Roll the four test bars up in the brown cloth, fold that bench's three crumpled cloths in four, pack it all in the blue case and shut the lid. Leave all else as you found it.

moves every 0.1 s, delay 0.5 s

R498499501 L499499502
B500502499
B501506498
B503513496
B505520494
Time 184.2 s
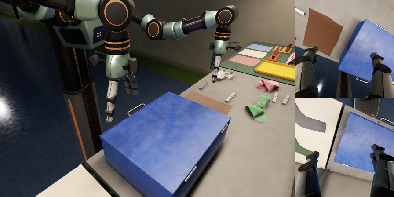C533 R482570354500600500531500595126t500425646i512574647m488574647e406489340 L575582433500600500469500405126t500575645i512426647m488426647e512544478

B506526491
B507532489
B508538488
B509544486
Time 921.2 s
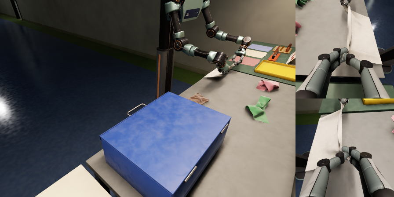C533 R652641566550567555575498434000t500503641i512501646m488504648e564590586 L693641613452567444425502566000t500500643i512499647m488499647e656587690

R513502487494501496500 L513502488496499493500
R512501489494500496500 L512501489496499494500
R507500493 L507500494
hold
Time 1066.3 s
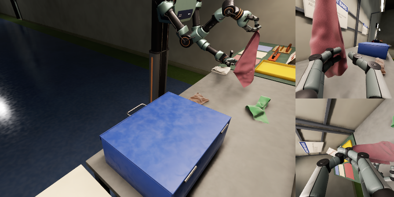C533 R665552530588547504456585473000t500501642i512491641m488503648e570577568 L657616547492483402400500508016t500517645i512484646m488484646e611592656

hold
hold
hold
hold
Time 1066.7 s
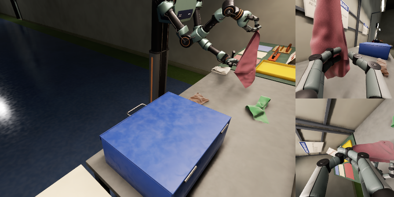C533 R666552530588547504456585473000t500501642i512491641m488503648e570577568 L659616545492483402400500508016t500517645i512484646m488484646e614591654

Lt500498500i500502500m500502500
Lt500495500i500504500m500504500
Lm500504500
Lt500495500i500504500m500504500
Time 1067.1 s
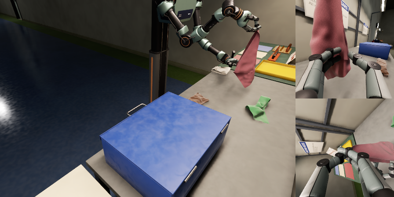C533 R665552531588547504456585473000t500501642i512491641m488503648e570577568 L659616545492483402400500508016t500517645i512484646m488484646e614591654

Lt500495500i500504500m500504500
Lt500495500i500504500m500504500
Lt500495500i500504500m500504500
Lt500495500i500504500m500505500
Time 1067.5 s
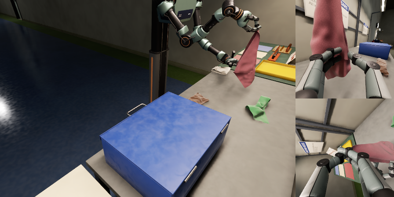C533 R665552530588547504456585473000t500501642i512491641m488503648e570577568 L659616545492483402400500508010t500513645i512486646m488487646e614591654

Lt500495500i500504500m500505500
Lt500495500i500505500m500505500
Li500505500m500506500
Lt500498499i500506499m500507499
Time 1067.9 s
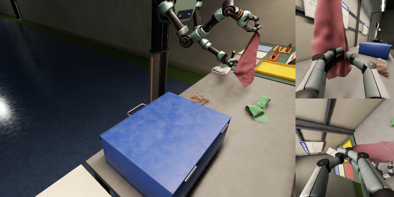C533 R665552530588547504456585473000t500501642i512491641m488503648e570577568 L659616545492483402400500508000t500508645i512491646m488491646e614591654

Li500508499
Lt500486493i500510495m500510495
Lt500474486i500518490m500518490
Lt500465477i500525485m500525485
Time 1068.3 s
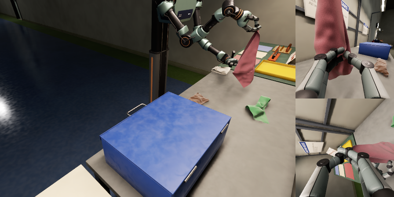C533 R665552530588547504456585473000t500501642i512491641m488503648e570577568 L659616545492483402400500508000t500506647i512492648m488493648e614591654

hold
Lt500470479
hold
Li500523486
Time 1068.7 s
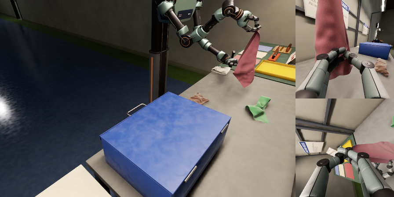C533 R665552530588547504456585473000t500501642i512491641m488503648e570577568 L659616545492483402400500508000t500505646i512495647m488496647e614591654

hold
hold
hold
hold
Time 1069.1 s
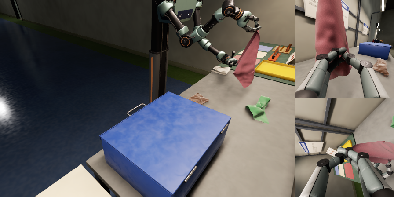C533 R665552530588547504456585473000t500501642i512491641m488503648e570577568 L659616545492483402400500508000t500501645i512496646m488497647e614591654

hold
hold
hold
R489499502504499501500 L499497513503503497500
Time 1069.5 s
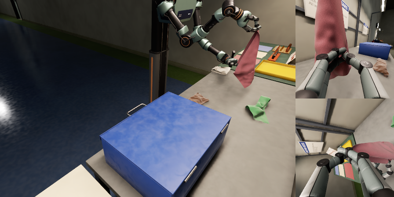C533 R665552530588547504456585472000t500501642i512491641m488503648e570577568 L659616545492483402400500508000t500501645i512496646m488497647e614591654

R478501502508497503500 L499494525506506495500
R472502502510497504500 L499493531507507494500
R472502502510497504500 L500491530507507494500
R473504502510497504500 L501490529507507494500
R473507501509497504500 L502489528507507494500
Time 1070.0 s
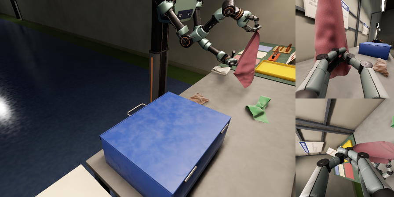C533 R664552531588547506455586474000t500502642i512491641m488503648e569577568 L659616547490484402400501510000t500501645i512496646m488497647e613592656

R474509501509496504500 L503488527506507494500
R473509501509496504500 L503486527506507494500
R473510501509497504500 L503484526506507495500
R474513502508497504500 L502483525506507495500
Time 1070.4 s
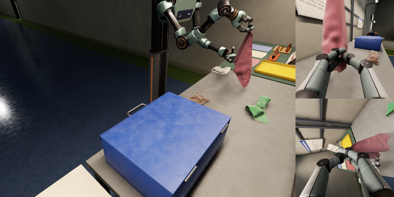C533 R653553531585551516451586484000t500501642i512491641m488503648e561580559 L659613559480496402402508520000t500501645i512496646m488497647e613595667

R475514503508497504500 L502482524506507495500
R476515504508497504500 L502481522506506495500
R475516505509497504500 L502479522506506494500
R476516506508497503500 L500479521506507494500
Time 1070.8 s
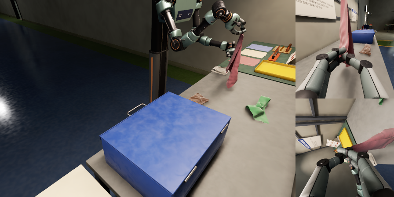C533 R642558532581553526447584493000t500501643i512491641m488503648e549582552 L660608570470508405406513530000t500500645i512496646m488498646e616595677

R477517508508497503500 L499479519506507495500
R479518510509497504500 L498478518506506495500
R480518511509497504500 L497478517506507494500
R480518512509497504500 L496478516506507494500
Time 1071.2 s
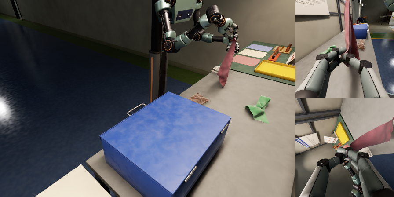C533 R632564533576554536442582500000t500501643i512491641m488503648e537583547 L661601580463519409410517540000t500500644i512496646m488498646e622594685

R480517514509496504500 L494478516507507494500
R481517515509496504500 L492479515507507494500
R481515516509497504500 L490482515507507495500
R481513517508498504500 L488486515506506496500
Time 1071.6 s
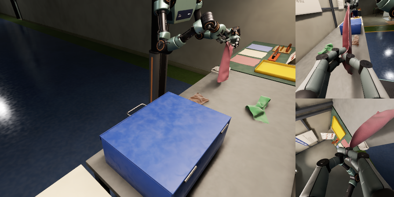C533 R623572537572553545438578508000t500501643i512491641m488503648e525585547 L660592588457530415416520550000t500500644i512496646m488498646e628591690

R480511518505498503500 L484492517504504497500
R478508519503499503500 L480497519504502498500
R477506520 L478502520503501500500
R477505520500500502500 L477504520502500500500
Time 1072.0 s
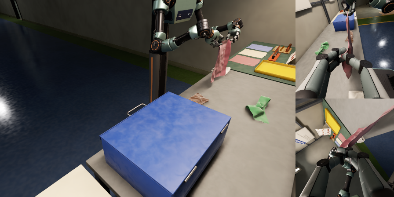C533 R615579543567550556433573515000t500501643i512491641m488502648e516586549 L657585594451542423423520560000t500500644i512496646m488498646e634588693

R477505520500500502500 L477505520502500500500
R478505519501500502500 L478505520503500500500
R478505519501500502500 L478505520503500500500
R478505519501499502500 L478505519503500500500
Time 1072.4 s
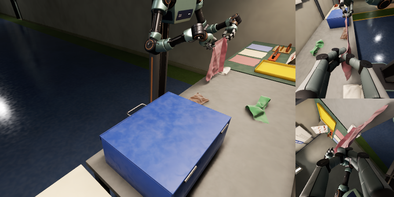C533 R606583551564550559430569518000t500501643i512491641m488502648e504585551 L650583601450548428425519564000t500500644i512496646m488498646e634586701

R477505520501499502500 L478505520
R478504518501500502500 L479504518502500501500
R485502512 L486503513
hold
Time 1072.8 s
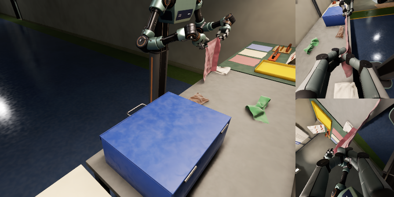C533 R597586559563551559428567519000t500501643i512491641m488502648e490580552 L641586609451550429425517564000t500500644i512496646m488498646e631581715

R500500500
hold
L500499500
hold
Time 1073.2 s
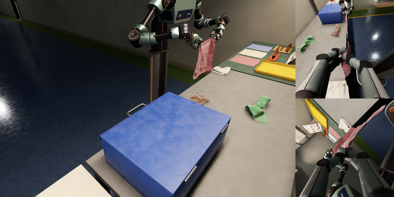C533 R589588566561552559426565519000t500501643i512491641m488502648e478570550 L633588616450552430425514564000t500500644i512496646m488498646e630573728

hold
hold
hold
hold
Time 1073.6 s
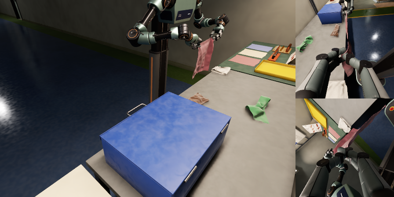C533 R590588566561552560426564519000t500501643i512491641m488502648e478570550 L633588616450552431425514564000t500500644i512496646m488498646e631573728

hold
hold
hold
hold
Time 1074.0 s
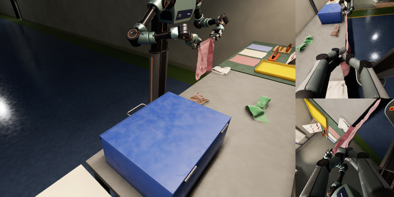C533 R589588566561552560426564519000t500501643i512491641m488502648e478570550 L633588616450552431425514564000t500500644i512496646m488498646e631573728

hold
hold
hold
hold
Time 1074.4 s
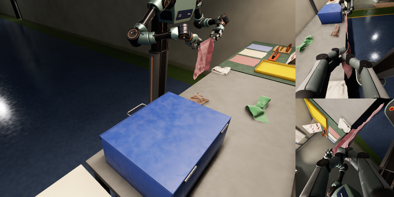C533 R589588566561552560426564519000t500501643i512491641m488502648e478571550 L633588616450552431425514564000t500500644i512496646m488498646e631573728

hold
hold
hold
hold
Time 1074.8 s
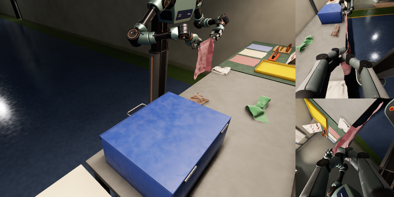C533 R589588566561552560426564519000t500501643i512491641m488502648e478571550 L633588616450552431425514564000t500500644i512496646m488498646e631573728

hold
hold
hold
hold
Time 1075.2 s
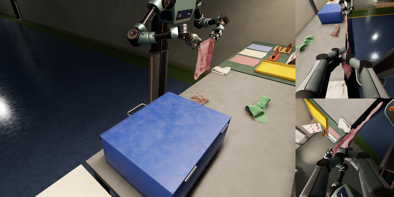C533 R589588566561552560426564519000t500501643i512491641m488502648e478571550 L633588616450552431425514564000t500500644i512496646m488498646e631573728

hold
hold
hold
hold
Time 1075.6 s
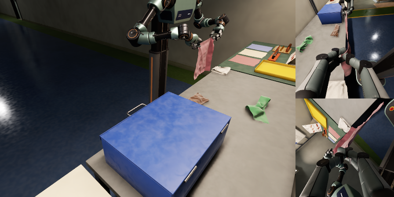C533 R589588566561552560426564519000t500501643i512491641m488502648e478571550 L633588616450552431425514564000t500500644i512496646m488498646e631573728

hold
hold
R497510503499501501500 L496510503501500499500
R495522505499502503500 L494522505502500498500
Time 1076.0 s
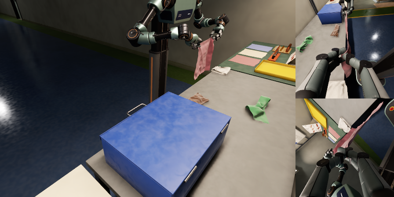C533 R589588566561552560426564519000t500501643i512491641m488502648e478571550 L633588616450552431425514564000t500500644i512496646m488498646e631573728

R493527506500502504500 L493527506503500497500
R494527505500502504500 L494527505503500497500
R497528503500503505500 L497529503503499498500
R499530501500503505500 L500530501503499498500
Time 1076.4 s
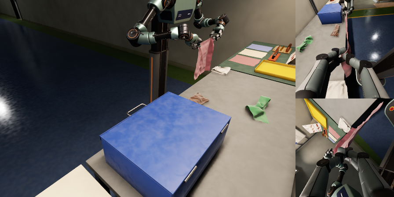C533 R589589566561553559426564519000t500501643i512491641m488502648e477571551 L633589616450552431425514564000t500500644i512496646m488498646e629574728

R500532500500503505500 L501532500503500498500
R502532499500503505500 L502532498502500497500
R505530496501504505500 L505530495502500497500
R509527492501504505500 L509527492502499497500
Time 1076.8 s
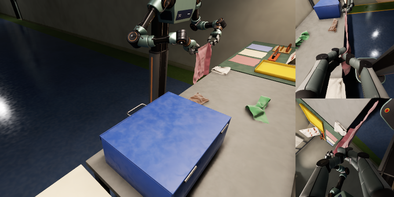C533 R587602568560556557423560522000t500501643i512491641m488502648e478578562 L631602618453557433425514565000t500500644i512496646m488498646e619580725

R515523487500504505500 L514522487502499497500
R519519484500505505500 L518519484502500497500
R521518482501506505500 L521518482503500497500
R521517482501506505500 L521518482502499496500
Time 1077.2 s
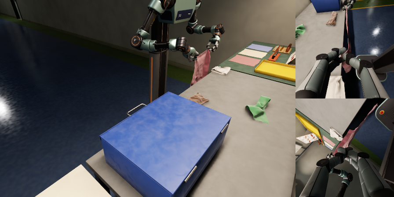C533 R588615567558560555420554526000t500501643i512491641m488502648e485586572 L632615617455560434425514565000t500500644i512496646m488498646e610587718

R521517482501505505500 L521517482502499496500
R520516482501505505500 L520516482502499496500
R521515482501505505500 L521515481
R522514481501505504500 L522515480502500497500
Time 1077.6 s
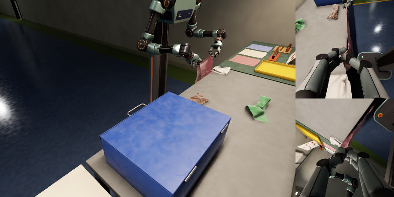C533 R596625560558563551418548533000t500501643i512491641m488502648e497592576 L639625610457563436425515565000t500500644i512496646m488498646e609592705

R523513481501505504500 L523513480
R524512479501505504500 L524511480501499498500
R523511480502505504500 L523511480501499499500
R523511480502505503500 L523511480501499498500
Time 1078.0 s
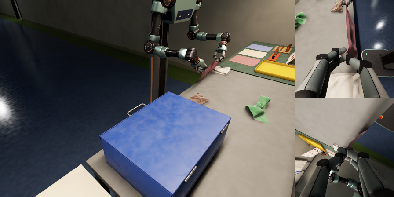C533 R605632552557566549418541539000t500501643i512491641m488503648e510595574 L648632602460566436425517564000t500500644i512496646m488498646e612595692

R522510481501504503500 L522510481
R522509481501504503500 L522509482501500498500
R520507483501503502500 L520507483
R518506484500502501500 L519506484
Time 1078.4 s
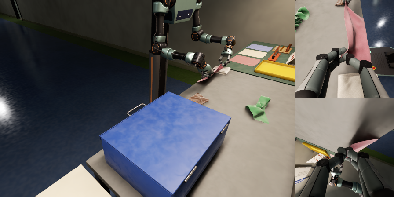C533 R615638544556568547418535546000t500501643i512491641m488503648e523594569 L658638593462568438425517564000t500500644i512496646m488498646e619594681

R517505484500502500500 L518505485499499498500
R517505484500503500500 L517505485
R517505485501503500500 L517505485
R518505485 L518505484500500499500
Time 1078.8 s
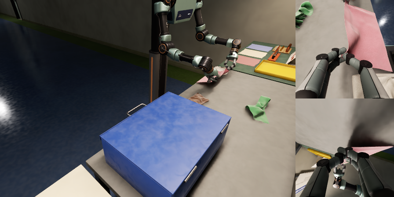C533 R625642536556569546420531551000t500501643i512491641m488503648e535591563 L668642585463569438426518565000t500500644i512496646m488498646e627591670

R518505485500502501500 L518505485500500498500
R516505486500502501500 L516505486499500498500
R509503491 L510502492
hold
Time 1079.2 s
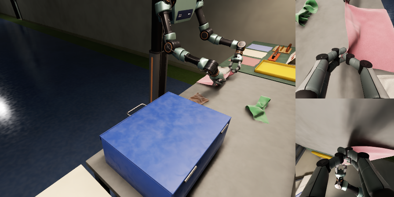C533 R632645529557569545421530554000t500501643i512491641m488503648e544587557 L676645579464569437426519564000t500500644i512496646m488498646e634587662

R499498501
hold
L499499501
hold
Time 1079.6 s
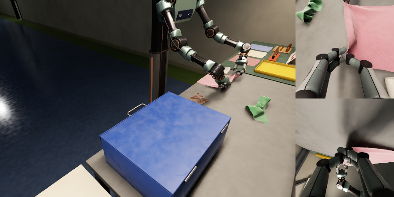C533 R639647523557569545422529555000t500501643i512491641m488503648e553580551 L682647573464569437426521564000t500500644i512496646m488498646e642580654

hold
hold
hold
R499499501
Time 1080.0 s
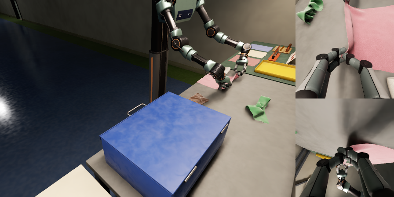C533 R639647523557569544422529555000t500501643i512491641m488503648e553580551 L682647573465569437426521564000t500500644i512496646m488498646e642580654

hold
hold
hold
R493493505500502500500 L494493505499500498500
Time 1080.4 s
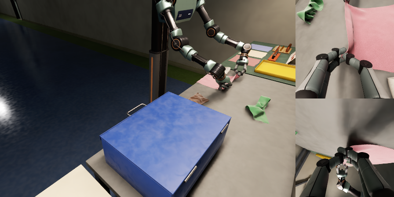C533 R639647523557569544422529555000t500501643i512491641m488503648e553580551 L683647573465569437426521564000t500500644i512496646m488498646e642580654

R487487510500504499500 L488487511498500497500
R483484514500504498500 L484484515497500496500
R484484515500503497500 L484484515496500496500
R484487516498502497500 L485487516496500495500
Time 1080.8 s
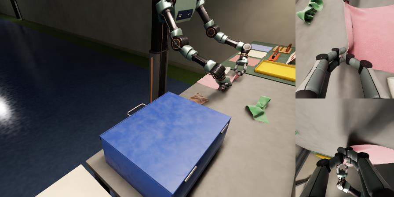C533 R639647523557569544422529555000t500501643i512491641m488503648e553580551 L682647573465569437426521564000t500500644i512496646m488498646e642580654

R484490516497502496500 L485490516495500495500
R484492517496501495500 L484492516495500495500
R483494518496500494500 L483494517495500495500
R482497519495499493500 L483497518494501494500
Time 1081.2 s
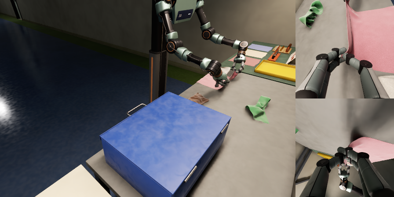C533 R634642527561568541426531559000t500501643i512491641m488503648e542588559 L677642578469568434427527563000t500500644i512496646m488498646e633588664

R481501519494500493500 L482501519494501493500
R482503520494500493500 L483503518494500493500
R482504519495500493500 L483504517494500493500t500474481
R483506518495500493500 L484506517494500494500
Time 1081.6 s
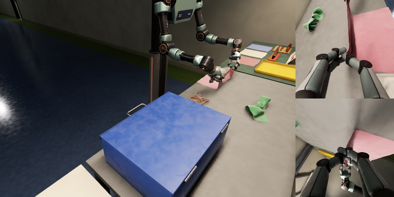C533 R627638534566566536429539558000t500501643i512491641m488503648e530593567 L671638584474566430429537560000t500500644i512496646m488498646e624593675

R484508517495500494500 L485508516495500495500
R485508516496500495500 L486508515495500495500
R485508516497499496500 L486508515496500495500
R485508515497499496500 L486508515496500496500
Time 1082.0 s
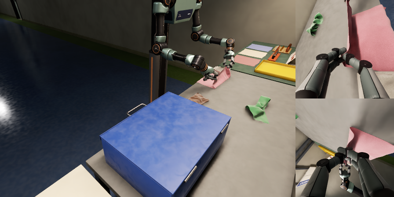C533 R620639542572562531433550555000t500501643i512491641m488503648e518596576 L664639591480562424434548557000t500499644i512497646m488498646e615595686

R487507514497500496500 L487507513497500496500
R488506513497500496500 L488506512497500497500
R488506512497500497500 L488506512497500497500
R488507512497500497500 L489507512497500497500
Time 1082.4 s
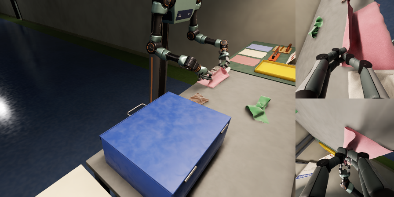C533 R614643548576558528437558551000t500501643i512491641m488503648e509596583 L658643598484558420438557554000t500499644i512497646m488498646e608595695

R489506511498500497500 L490506510498500497500
R493503507 L493503507
hold
R499499501
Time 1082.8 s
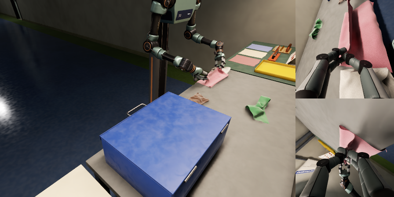C533 R609646554579555525440564548000t500501643i512491641m488503648e503595589 L653646603487555418440562551000t500499644i512497646m488498646e602594701

hold
hold
hold
R496502504498500499500 L496502505499500498500
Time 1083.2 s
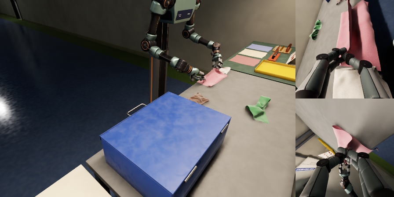C533 R606648556581554524442566547000t500501643i512491641m488503648e500594592 L650648606488554417442564550000t500499644i512497646m488498646e600593704

R493505508497500498500 L494505509498500497500
R491507511497500497500 L492507511497500497500
R491507510497500497500 L492507511497500497500
R492506509498500497500 L492506510497500497500
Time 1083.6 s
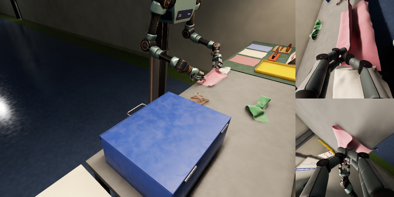C533 R606648557581554524442566547000t500501643i512491641m488503648e500594592 L651648606488554417442564550000t500499644i512497646m488498646e600593704

R493505508499500498500 L493505508
R494505507499500499500 L494505507499500499500
R494504506499500499500 L494504507499500499500
R493504506 L494504507
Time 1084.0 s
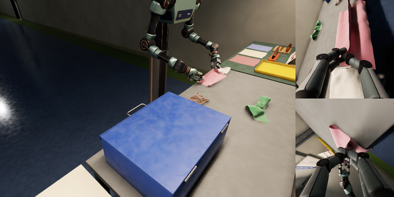C533 R603650560583552522444570545000t500501643i512491641m488502648e498593596 L648650609490552415444568548000t500499644i512497646m488498646e597592707

R494504506 L494503506
R496502504 L496502504500501499500
hold
hold
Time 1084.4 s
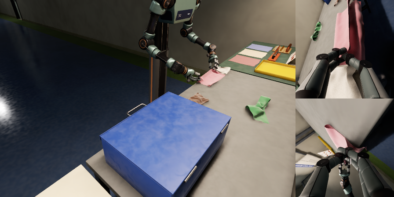C533 R600653563584550521446572544000t500501643i512491641m488502648e496592598 L646653612492550414446570546000t500499644i512497646m488498646e595591710

hold
hold
hold
hold
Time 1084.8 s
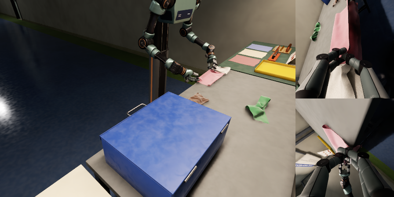C533 R599654565584550521446572544000t500501643i512491641m488502648e495592599 L644654614491550414447571546000t500499644i512497646m488498646e594591711

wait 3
Rt500522484i500491494m500475485 Lt500475482i500521488m500521487
Rt500510492i500502499m500487491 L499499501t500488490i500510493m500510493
R499499501t500490500i500518504m500507497 L499498501t500509499i500493499m500493499
R499498501t500479503i500528506m500515499 L499498501t500520502i500484501m500483501
R499498501t500476504m500519500 Lt500523503i500482502m500480502
Rt500473506i500523507m500519501 L499498501t500520502i500485501m500483501
R498499501t500487503i500515504m500509501 Lt500507500i500494500m500493500
Rt500498500m500501500 L499498500i500499500m500499500
